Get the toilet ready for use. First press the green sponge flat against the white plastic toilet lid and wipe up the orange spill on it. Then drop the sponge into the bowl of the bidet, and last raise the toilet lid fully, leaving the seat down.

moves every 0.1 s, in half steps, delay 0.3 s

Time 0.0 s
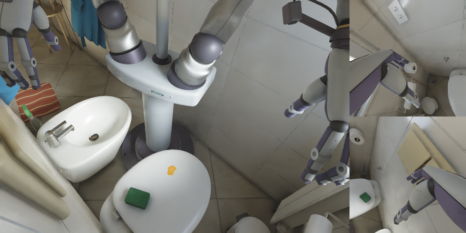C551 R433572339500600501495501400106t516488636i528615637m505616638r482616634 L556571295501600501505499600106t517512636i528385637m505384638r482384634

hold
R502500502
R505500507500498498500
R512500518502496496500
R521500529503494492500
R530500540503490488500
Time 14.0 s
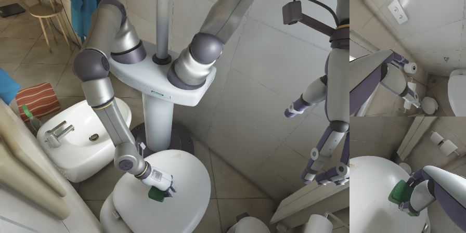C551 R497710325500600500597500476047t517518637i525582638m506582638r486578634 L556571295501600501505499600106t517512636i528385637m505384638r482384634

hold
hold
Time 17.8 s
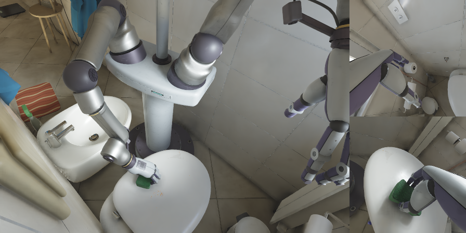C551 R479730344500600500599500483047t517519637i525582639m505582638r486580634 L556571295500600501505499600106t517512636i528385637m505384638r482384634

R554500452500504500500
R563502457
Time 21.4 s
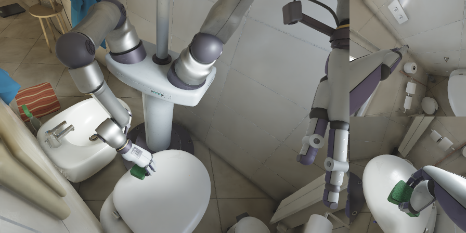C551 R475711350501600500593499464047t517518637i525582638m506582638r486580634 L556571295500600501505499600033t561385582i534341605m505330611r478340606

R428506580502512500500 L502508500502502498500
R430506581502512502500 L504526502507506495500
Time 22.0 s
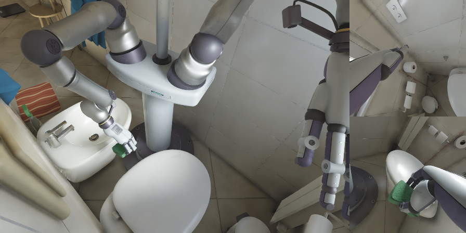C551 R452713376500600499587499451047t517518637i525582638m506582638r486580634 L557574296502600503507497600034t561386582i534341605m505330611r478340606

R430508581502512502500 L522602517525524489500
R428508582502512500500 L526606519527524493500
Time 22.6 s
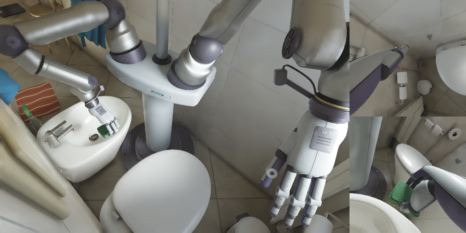C551 R428716402500600499580499440047t517518637i525582638m506582638r486580634 L564603301516595528527468591034t561386582i534341605m505330611r478340606

R430512581502512500500 L530598534519522508500
R431520579502512500500 L532600538517522510500
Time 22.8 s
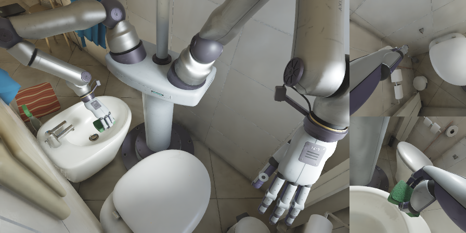C551 R420716411501600500578499437047t517518637i525582638m505582638r486580634 L567614304518592536535460585034t561386582i534341605m506330611r478340606

R437536571500510500500 L532598538515522510500
R447558560500508500500 L532598540515522512500
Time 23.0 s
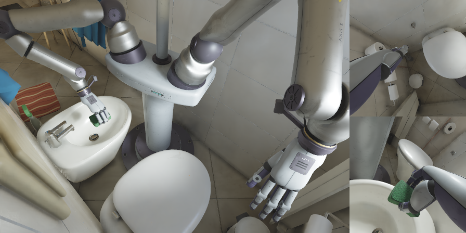C551 R413717419500600500575500433047t517518637i525582638m505582638r486580634 L570625308520589541543454578034t561386582i534341605m506330611r478340606

R463576542502506500500 L531596542512520516500
R479586522 L531594544508518517500
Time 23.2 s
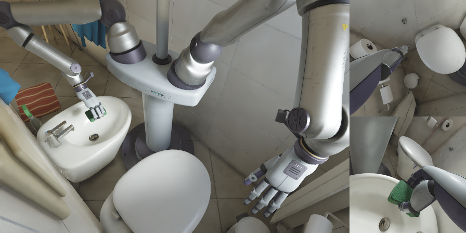C551 R405719428500600500571500430047t517518637i525582638m505582638r486580634 L573636312520587545551451571034t561386582i534341605m506330611r478340606

R491594509 L531594546506518517500
R496596504500502502500 L531596546506518519500
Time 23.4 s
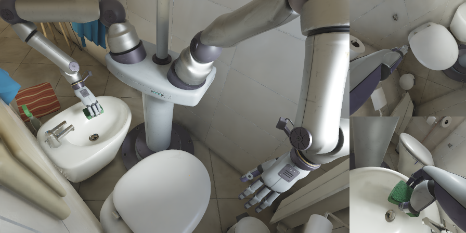C551 R399726435501600499569499428047t517518637i525582638m506582638r486580634 L577647317520585549559450563034t561386582i534341605m505330611r478340606

R498592500 L529594548504516521500
R500590500 L528592550502514520500
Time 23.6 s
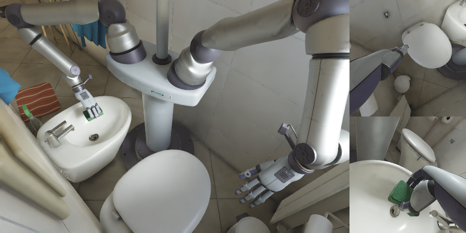C551 R396735437501600500568500427047t517518637i525582638m505582638r486580634 L580657322517585550566452558034t561386582i534341605m506330611r478340606

R500580500t499504500i500499500m500501500r500500499 L528594552499514522500
R500560500t499497500i501507500m500507500r499508500 L526592553497514524500
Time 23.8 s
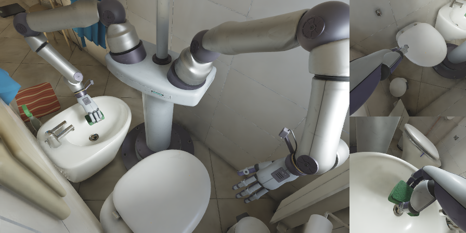C551 R396746438500600500568500427047t517518637i525582638m506582638r486580634 L583668328514585551573456552034t561386582i534341605m505330611r478340606

R498538500t499488500i501516500m500516500r499515500 L524594555493514523500
R498516500500500500500t500485499i502517499m500517499r499516500 L522592555491512523500
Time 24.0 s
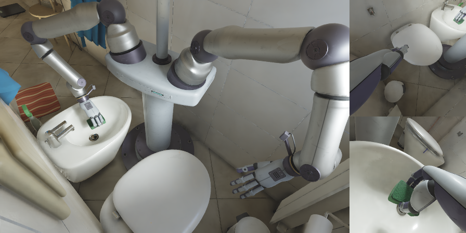C551 R396756438500600500568500426047t517518637i525582638m505582638r486580634 L586678333510585551579462547034t561386582i534341605m506330611r478340606

Rt500486499i501513499m500513499r499515499 L522596557489510525500
Rt500493500i501506500m500506500r499509499 L517594558485508524500
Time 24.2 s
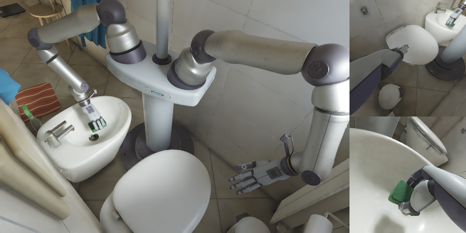C551 R396764438500600500568500426055t517515637i526586639m506587638r485585634 L589691341503587550586472543034t561386582i534341605m505330611r478340606

R500490500t500498500i500502500m500501500 L513592558481506524500
R500472500r500501500 L511594560479506526500
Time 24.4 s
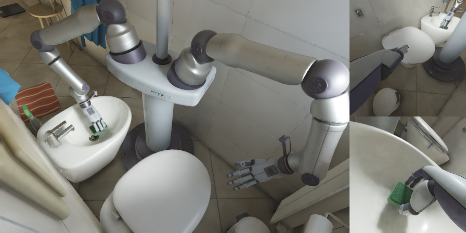C551 R396765438500600500568500426072t516508637i527596639m506596638r484594634 L590699345499588547589479540034t561386582i534341605m506330611r478340606

R500450500 L507594559475504523500
R500426500 L503594559473500521500
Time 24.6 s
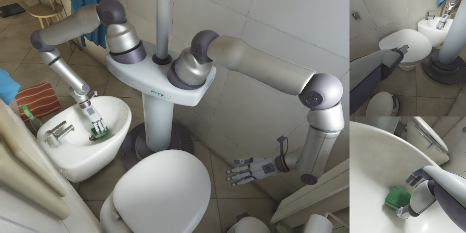C551 R396765438500600500568500426085t516501637i527602638m506602638r484601634 L592709351492590542592490539034t561386582i534341605m505330611r478340606

R500408500 L498590550476500517500
R502400500 L490588535480500514500
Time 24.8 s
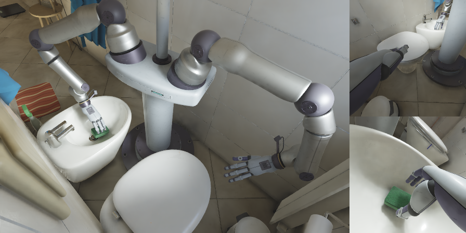C551 R396762438500600500568500426084t516501637i527602638m505602638r484602633 L593719357483592535593502537034t561386582i534341605m505330611r478340606

R502398500 L486582518487500509500
R502396498 L483574506
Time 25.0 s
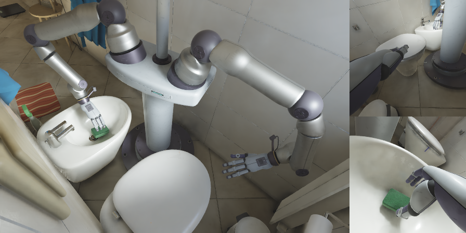C551 R396755438500600500568500426084t516501637i527602638m505602638r484602634 L592730363476593526592514536034t561386582i534341605m505330611r478340606

R502398498 L482564498
R500404498 L484550496
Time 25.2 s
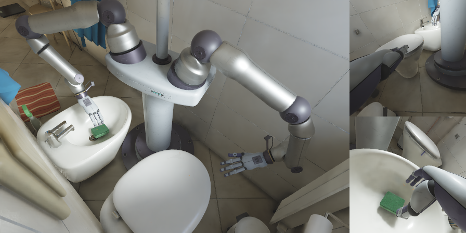C551 R396744438500600500568500426084t516501637i527602638m505602638r484602634 L591739367470594519591522535034t561386582i534341605m506330611r478340606

R500416500 L490536497
R502438500 L496518498
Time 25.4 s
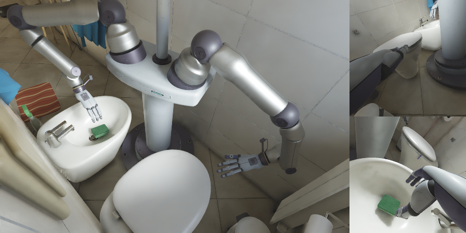C551 R396732438500600500568500426084t517501637i527602638m506602638r484602634 L589748368468593516591525534034t561386582i534341605m506330611r478340606

R502464500
R500484500
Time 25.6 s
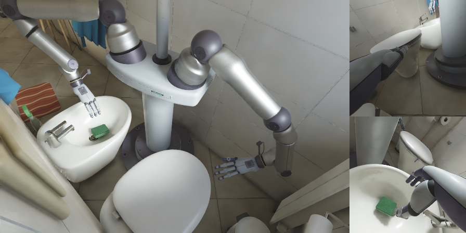C551 R396721438500600500568500426084t517501637i527602638m506602638r484602634 L587753368469593517591524534034t561386582i534341605m506330611r478340606

hold
hold
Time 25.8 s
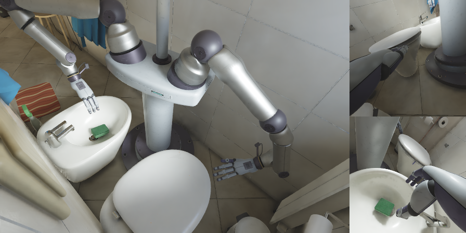C551 R396714438500600500568500426084t517501637i527602638m506602638r484602634 L587756368469594517591524534034t561386582i534341605m506330611r478340606

L486498498
L470498495
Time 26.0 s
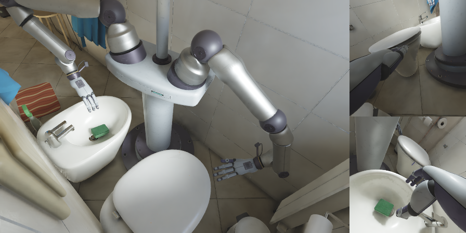C551 R396712438500600500568500426084t516501637i527602638m505602638r484602634 L587756368469594516591524534034t561386582i534341605m505330611r478340606

L465498492
L471496493
